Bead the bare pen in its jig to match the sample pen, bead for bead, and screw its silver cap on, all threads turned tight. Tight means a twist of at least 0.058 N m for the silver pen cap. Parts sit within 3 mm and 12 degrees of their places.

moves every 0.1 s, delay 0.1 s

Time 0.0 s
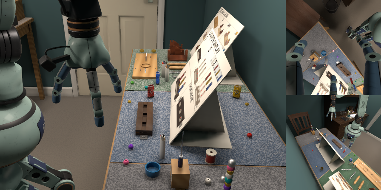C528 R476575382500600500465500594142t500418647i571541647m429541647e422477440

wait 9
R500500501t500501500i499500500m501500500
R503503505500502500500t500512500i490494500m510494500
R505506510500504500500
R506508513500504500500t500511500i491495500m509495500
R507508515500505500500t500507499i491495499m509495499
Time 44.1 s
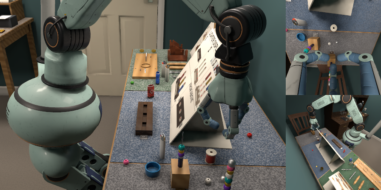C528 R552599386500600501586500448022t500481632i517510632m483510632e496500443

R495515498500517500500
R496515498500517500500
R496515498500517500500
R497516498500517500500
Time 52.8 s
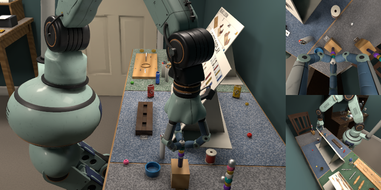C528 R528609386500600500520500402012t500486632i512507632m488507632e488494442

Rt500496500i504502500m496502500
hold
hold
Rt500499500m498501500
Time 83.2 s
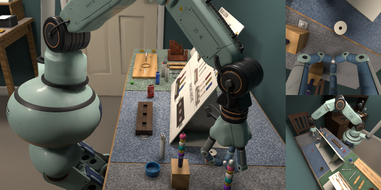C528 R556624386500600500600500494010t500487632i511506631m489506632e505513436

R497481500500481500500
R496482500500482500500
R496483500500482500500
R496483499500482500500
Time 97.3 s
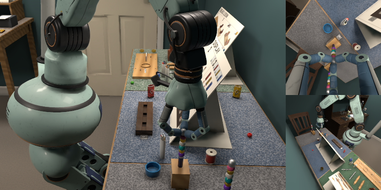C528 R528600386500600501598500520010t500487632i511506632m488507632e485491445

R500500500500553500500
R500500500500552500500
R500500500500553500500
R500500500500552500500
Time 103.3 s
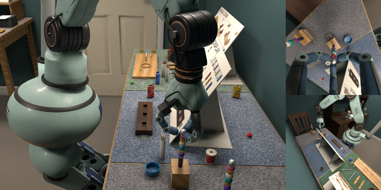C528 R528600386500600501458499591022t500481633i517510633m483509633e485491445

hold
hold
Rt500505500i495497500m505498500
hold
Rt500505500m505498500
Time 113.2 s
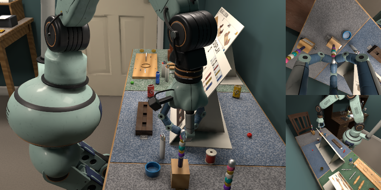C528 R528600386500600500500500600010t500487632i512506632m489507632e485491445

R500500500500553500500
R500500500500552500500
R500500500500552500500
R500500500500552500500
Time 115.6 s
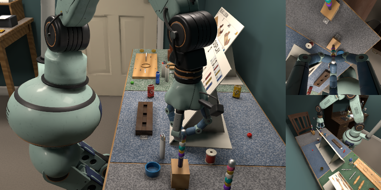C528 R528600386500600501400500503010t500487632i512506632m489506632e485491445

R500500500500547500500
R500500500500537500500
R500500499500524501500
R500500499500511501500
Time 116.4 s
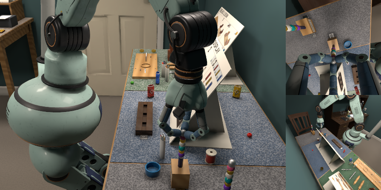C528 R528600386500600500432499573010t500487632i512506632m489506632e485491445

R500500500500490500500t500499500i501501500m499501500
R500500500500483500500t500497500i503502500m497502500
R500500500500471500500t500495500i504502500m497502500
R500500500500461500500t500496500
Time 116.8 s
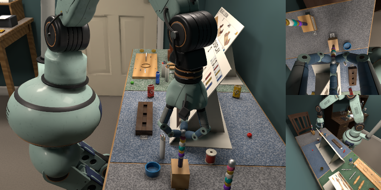C528 R528600386500600500421499562013t500485632i513507632m487507632e485491445

R500500500500454499500i502501500m498501500
R500500500500449499500m498501500
R500500500500447500500i501501500
R500500500500447500500
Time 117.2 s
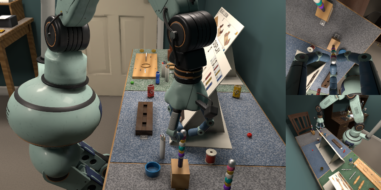C528 R528600386500600500400500499020t500482632i516509632m485509632e485491445

R500500500500447500500
R500500500500446500500
R500500500500446500500
R500500500500447500500
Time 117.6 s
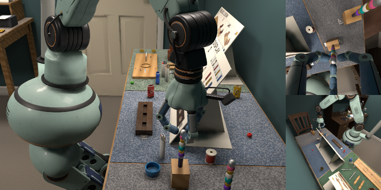C528 R528600386500600500432500427021t500481632i516509632m484509632e485491445

R500500500500446500500
R500500500500446500500
R500500500500446500500
R500500500500446500500
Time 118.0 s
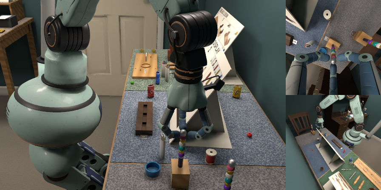C528 R528600386500600500506500400021t500481632i517509632m484509632e485491445

R500500500500447500500
R500500500500447500500
R500500500500446500500
R500500500500447500500
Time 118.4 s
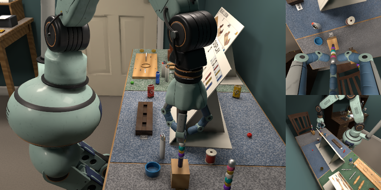C528 R528600386500600500576500436021t500481632i517509632m484509632e485491445

R500500500500446500500
R500500500500447500500
R500500500500447500500
R500500500500446500500
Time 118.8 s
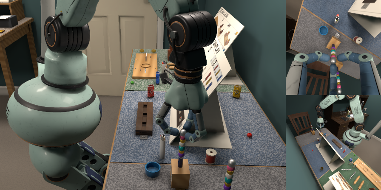C528 R528600386500600500599500510021t500481632i517510632m484509632e485491445

R500500500500447500500
R500500500500446500500
R500499500500446500500
R500499500499446500500
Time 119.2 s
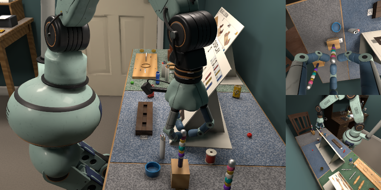C528 R528600386500600501561499579021t500481632i517510632m484509632e485491445

R500500500499446500500
R500500500500449500500
R500500500500457500500
R500500500500468500500
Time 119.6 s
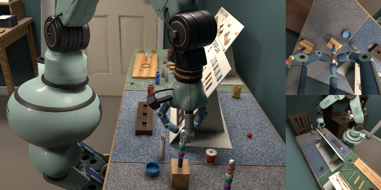C528 R528600386500600500485500599021t500481632i517510632m484509632e485491445

R500500500500483500500
hold
R500500500500499500500
hold
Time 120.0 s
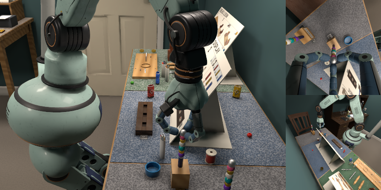C528 R528600386500600500456500590021t500481632i517510632m484509632e485491445

hold
Rt500505500i496498500m504498500
hold
Ri496498500
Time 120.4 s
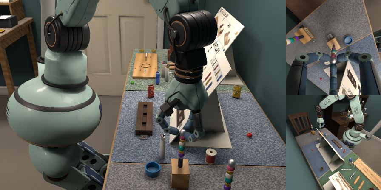C528 R528600386500600500456500590018t500484632i515509632m485509632e485491445

Rt500504500i496498500m504498500
Ri496497500m504498500
Rt500499500i499499499m501500499
Rt500502497i494497495m505497495
Rt500507494i489494491m510494491
R500501500500502500500t500510493i487493489m513492489
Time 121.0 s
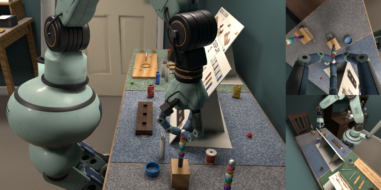C528 R528600386500600500456500590011t500486632i512507632m488507632e485491445

R500500500500512500500i488493491m512493491
R499500500500525500500
R500500500500538500500
R500500500500548500500
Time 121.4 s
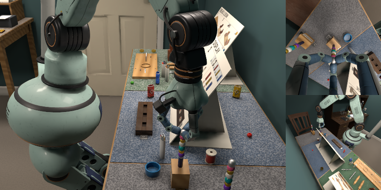C528 R528600386500600500481500598010t500487631i511507631m489506631e485491445

R500500500500552500500
R500500500500552500500
R500500500500553500500
R500500500500552500500
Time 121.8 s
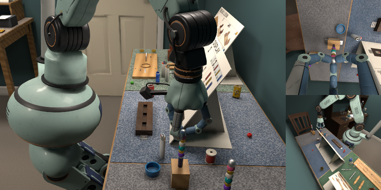C528 R528600386500600500554500584010t500487631i511506631m489507631e485491445

R500500500500553500500
R500501500501553500500
R500501500501553500500
R500501500500552500500
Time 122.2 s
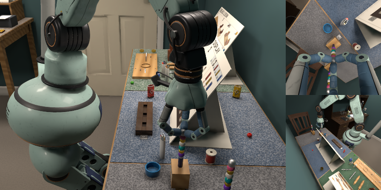C528 R528600386500600501598500519010t500487631i512506632m489507631e485491445

R500501500500552500500
R500501500500553500500
R500501499500553500500
R500501500500552500500
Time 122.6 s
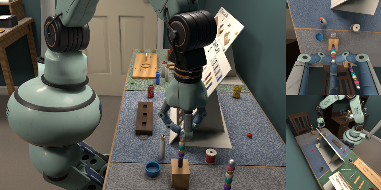C528 R528600386500600500582500443010t500487631i512506632m489507631e485491445

R500501500500552500500
R500501500500552500500
R500501499500552500500
R500501499500553500500m510492492
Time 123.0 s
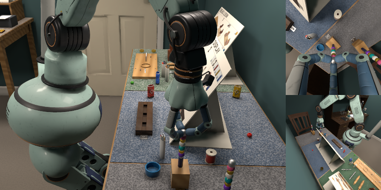C528 R528600386500600500518500402010t500487631i512506632m490507631e485491445

R500501500500552500500
R500501500500551500500
R500501500500552500500
R500501500500553500500
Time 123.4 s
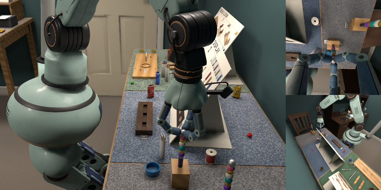C528 R528600386500600501443500418009t500487631i512505632m490507631e485491445

R500501500500552500500i486496490m509491492
R500501499500552500500
R500501499500552500500
R500501499500553500500
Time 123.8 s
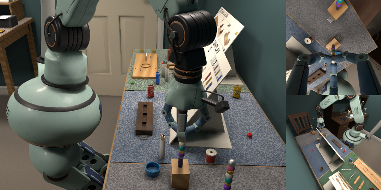C528 R528600386500600501402500483009t500487631i512505631m490507631e485491445

R500501500500553500500
R500501500500551500500
R500501500500542500500m509490492
R500501499500532500500
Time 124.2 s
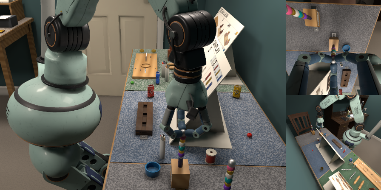C528 R528600386500600500417500556009t500487631i512505631m490507631e485491445

R500501499500518501500
hold
Ri485497491m508489492
hold
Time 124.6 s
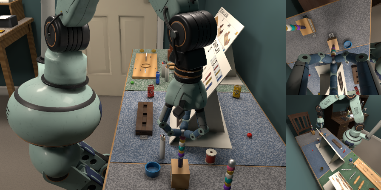C528 R528600386500600500432500573009t500487631i512505631m490507631e485491445

Rt500506496i489497493m507493494
R500501499500499500500t500502499i496499498m502497498
R500501499500497500500t500499500i501500500m499501500
R500501500500492500500t500497500i503502500m497502500
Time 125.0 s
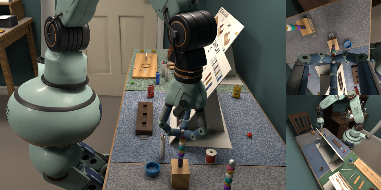C528 R528600386500600500431500573010t500487631i512505632m490507631e485491445

R500501500500486500500t500495500i504502500m497502500
R500500500500477500500
R500500500500469499500t500498500
R500500500500463499500
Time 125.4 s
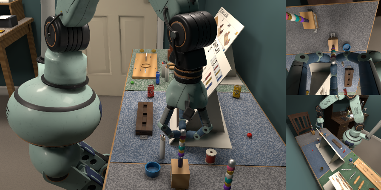C528 R528600386500600500414500551018t500483631i516507632m487509631e485491445

R500500499500460500500i500501500m498500500
R501499499500458500500t500499501i500502501m498500501
R500500500500459500500m498500501
R500500500500467500500
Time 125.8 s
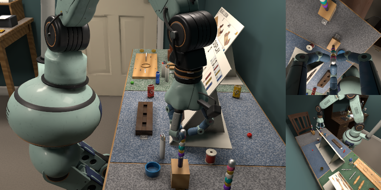C528 R528600386500600500400500493019t500482632i516508632m485509632e485491445

R500500500500475500500t500499501
R500500500500486500500m499500500
hold
hold
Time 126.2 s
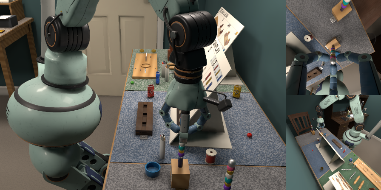C528 R528600386500600500407500463021t500481633i516509633m484509632e485491445

Rt500505500i496498500m504498500
hold
Rt500505500i496498500m504498500
Rt500504500i496497500m504497500
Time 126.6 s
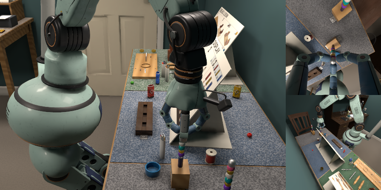C528 R528600386500600500407500463014t500485633i513508633m486508633e485491445

Rt500499500i496497500m499500500
Rt500500499i499500500m500499500
Rt500504497i495497496m506497496
Rt500508495i492496493m511494493
R500500500500502500500t500507496m510495494
